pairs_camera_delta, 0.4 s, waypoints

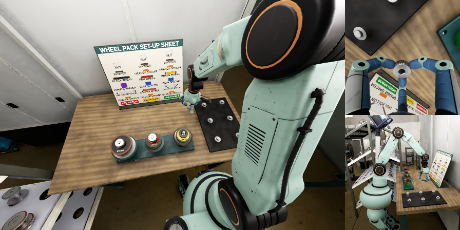R 104 -47 697, -1 52 86, -87 42 -26, 33, tips 0 -26 132, 21 12 132, -21 12 132. Base. Head -10 58. Camera 1517, 0 -53 -85

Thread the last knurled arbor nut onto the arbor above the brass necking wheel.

position x=-21 y=+45 z=-68 rotation rx=-0.2 ry=-8.5 rz=-13.7 grip=-15 thumb thumb_x=+0 thumb_y=+4 thumb_z=-2 index index_x=-6 index_y=-3 index_z=-3 middle middle_x=+5 middle_y=-3 middle_z=-3 | base forward=+0 left=+0 turn_left=+0.0 | head pan=-0.2 tilt=-0.1
